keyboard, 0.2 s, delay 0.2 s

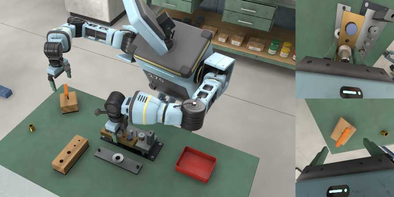R -448 1027 1212, 0 100 1, -46 1 -89, 110. L -128 1051 870, 1 100 1, 46 -1 89, 44. Base. Camera 1212, 0 69 73, 100 0 0

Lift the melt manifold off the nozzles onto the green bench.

L> a20 f29 s36 x10
